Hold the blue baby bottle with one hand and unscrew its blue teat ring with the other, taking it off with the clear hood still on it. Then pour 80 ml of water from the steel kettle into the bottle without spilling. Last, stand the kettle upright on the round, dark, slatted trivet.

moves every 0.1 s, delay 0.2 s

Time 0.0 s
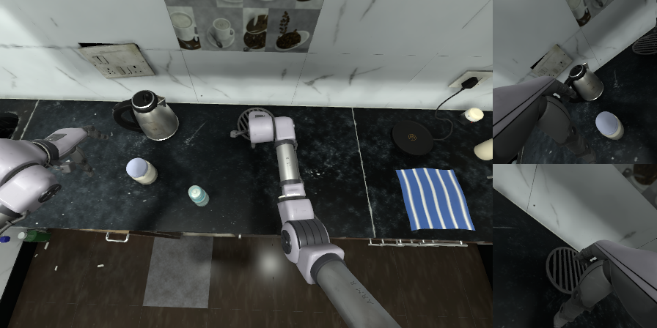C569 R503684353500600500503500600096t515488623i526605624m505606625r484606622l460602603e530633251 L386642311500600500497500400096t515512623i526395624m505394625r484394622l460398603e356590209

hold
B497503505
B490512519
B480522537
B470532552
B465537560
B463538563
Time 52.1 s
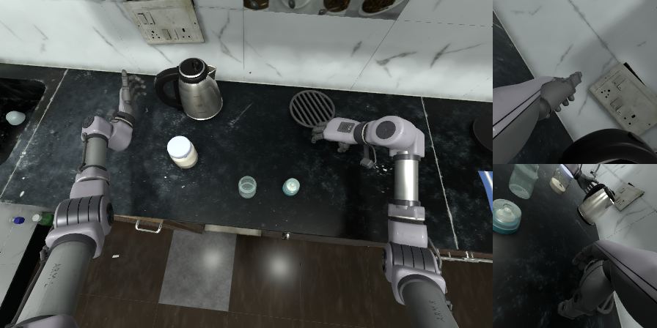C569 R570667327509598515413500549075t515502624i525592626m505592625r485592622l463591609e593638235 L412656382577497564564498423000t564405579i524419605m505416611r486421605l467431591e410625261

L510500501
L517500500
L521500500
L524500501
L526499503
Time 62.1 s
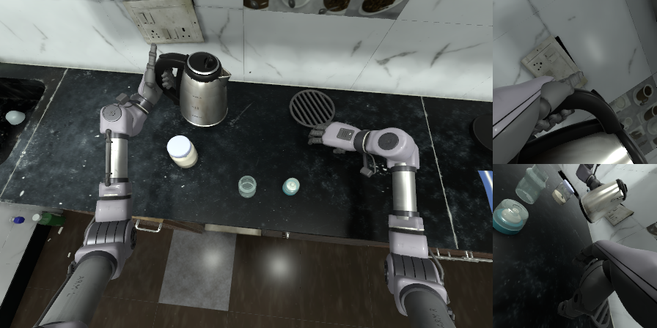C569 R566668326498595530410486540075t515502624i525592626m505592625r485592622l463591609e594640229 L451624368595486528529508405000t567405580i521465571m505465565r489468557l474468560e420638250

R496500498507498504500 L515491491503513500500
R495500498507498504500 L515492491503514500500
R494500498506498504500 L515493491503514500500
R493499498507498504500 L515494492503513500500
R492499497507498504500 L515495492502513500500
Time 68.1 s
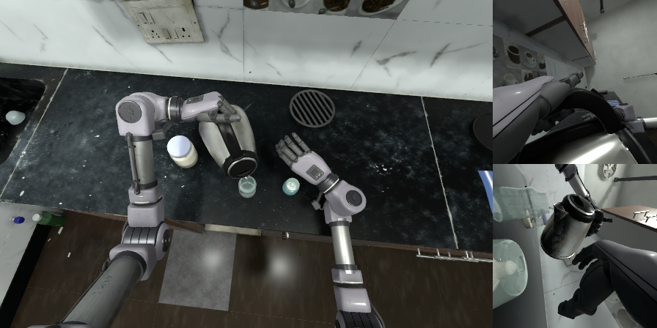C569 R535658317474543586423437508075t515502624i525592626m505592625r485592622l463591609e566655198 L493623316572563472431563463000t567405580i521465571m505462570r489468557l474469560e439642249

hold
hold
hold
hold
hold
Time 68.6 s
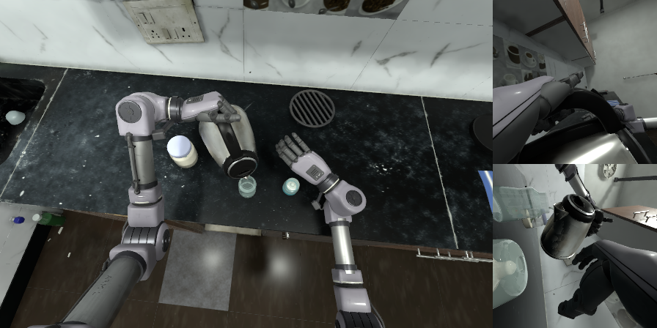C569 R535658317474543586423437508075t515502624i525592626m505592625r485592622l463591609e566655198 L493623316572563472431563463000t567405580i521465571m505462570r489468557l474469560e439642249

hold
hold
hold
hold
L500497500502500502500
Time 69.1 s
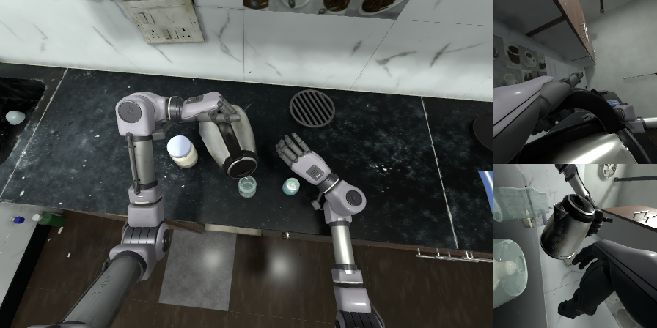C569 R535658317474543586423437508075t515502624i525592626m505592625r485592622l463591609e566655198 L493623316572563472431563463000t567405580i521465571m505462570r489468557l474469560e439642249

L500496499503500502500
L500496499
L500496499503500502500
L500495499
L500495499503500502500
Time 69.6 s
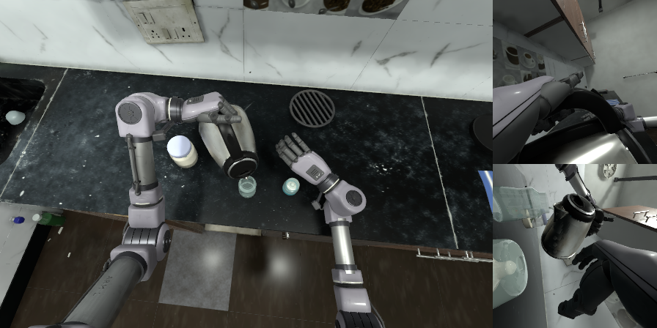C569 R535658317474543586423437508075t515502624i525592626m505592625r485592622l463591609e566655198 L494623315572564473431563464000t567405580i521465571m505462570r489468557l474469560e439643249

L500496499
L500496499503500502500
L500496499
L500496499503500502500
hold
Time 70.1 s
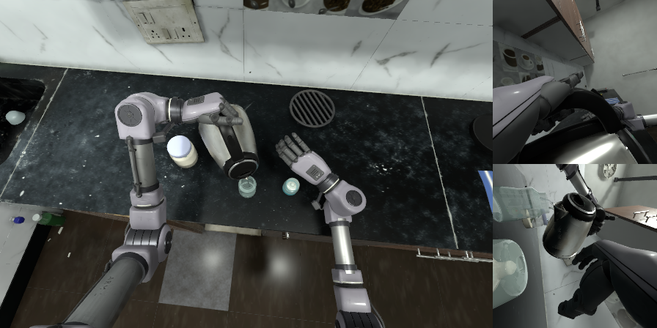C569 R535658317474543586423437508075t515502624i525592626m505592625r485592622l463591609e566655198 L494622314571566475430563466000t567405580i521465571m505462570r489468557l474469560e440643249

hold
hold
hold
hold
hold
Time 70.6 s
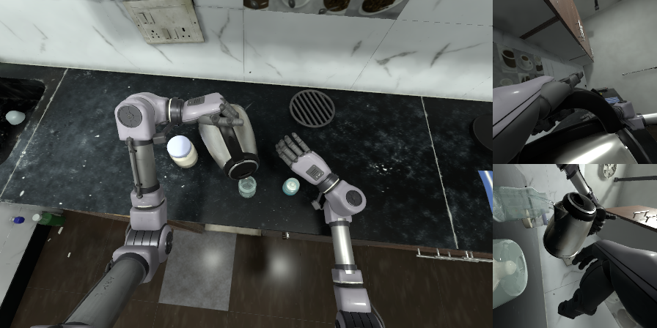C569 R535658317474543586423437508075t515502624i525592626m505592625r485592622l463591609e566655198 L494622314571567476430563466000t567405580i521465571m505462570r489468557l474469560e440643248

hold
hold
hold
hold
hold
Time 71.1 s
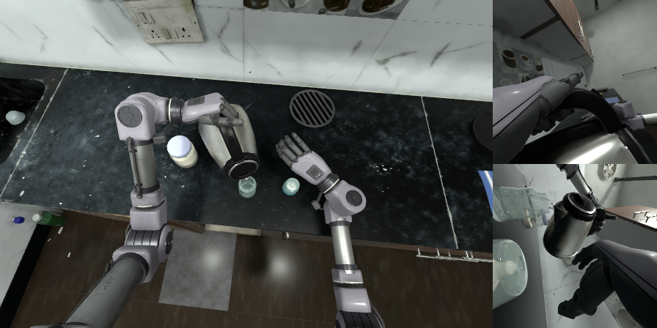C569 R535658317474543586423437508075t515502624i525592626m505592625r485592622l463591609e566655198 L494622314571566476430563466000t567405580i521465571m505462570r489468557l474469560e440643248

hold
hold
hold
hold
hold
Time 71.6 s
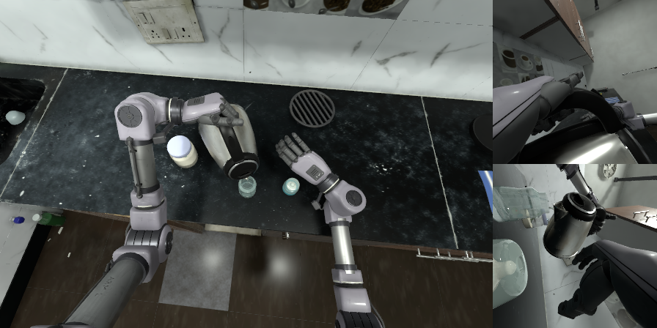C569 R535658317474543586423437508075t515502624i525592626m505592625r485592622l463591609e566655198 L494622314571567476430563466000t567405580i521465571m505462570r489468557l474469560e440643248

hold
hold
hold
hold
hold
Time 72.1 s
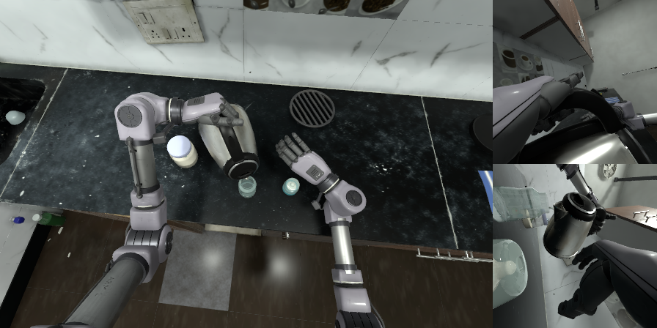C569 R535658317474543586423437508075t515502624i525592626m505592625r485592622l463591609e566655198 L494622314571567476430563466000t567405580i521465571m505462570r489468557l474469560e440643248

hold
hold
hold
hold
hold
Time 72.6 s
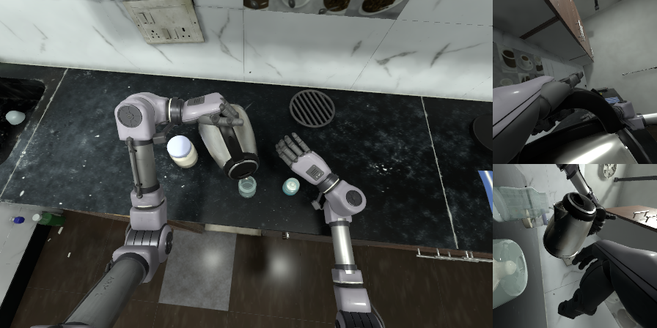C569 R535658317474543586423437508075t515502624i525592626m505592625r485592622l463591609e566655198 L494622314571567476430563466000t567405580i521465571m505462570r489468557l474469560e440643248

hold
hold
hold
L499496500502500501500
L500496500503500501500
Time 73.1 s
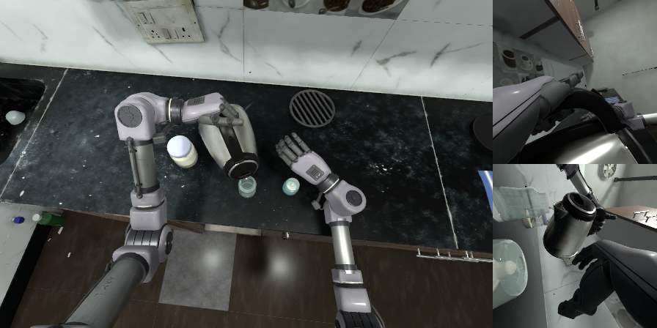C569 R535658317474543586423437508075t515502624i525592626m505592625r485592622l463591609e566655198 L494622314571567476430563466000t567405580i521465571m505462570r489468557l474469560e440643248

L500496499503500502500
L500496499503500502500
L500496499
L500496499503500502500
hold
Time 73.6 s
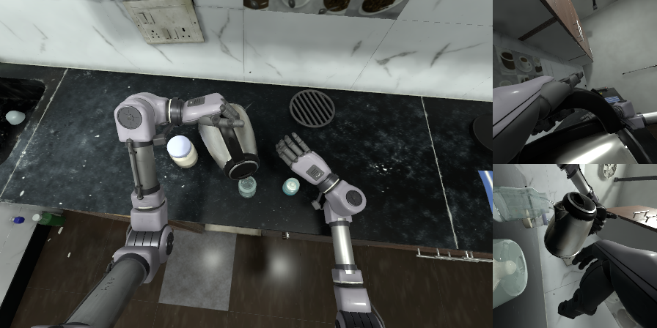C569 R535658317474543586423437508075t515502624i525592626m505592625r485592622l463591609e565655198 L495621313570567478429563468000t567405580i521465571m505462570r489468557l474469560e441643248

hold
hold
hold
hold
hold
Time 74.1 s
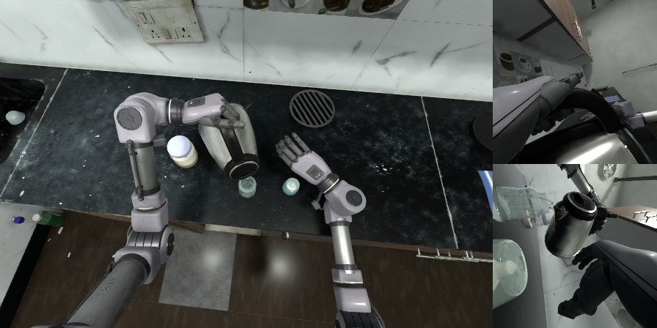C569 R535658317474543586423437508075t515502624i525592626m505592625r485592622l463591609e566655197 L495621313570568478429563468000t567405580i521465571m505462570r489468557l474469560e441644248

hold
hold
hold
hold
hold
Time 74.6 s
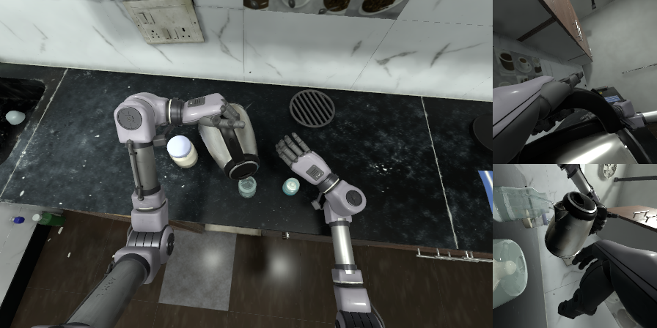C569 R535658317474543586423437508075t515502624i525592626m505592625r485592622l463591609e566655197 L495621313570568478429563468000t567405580i521465571m505462570r489468557l474469560e441644248

hold
hold
hold
hold
hold
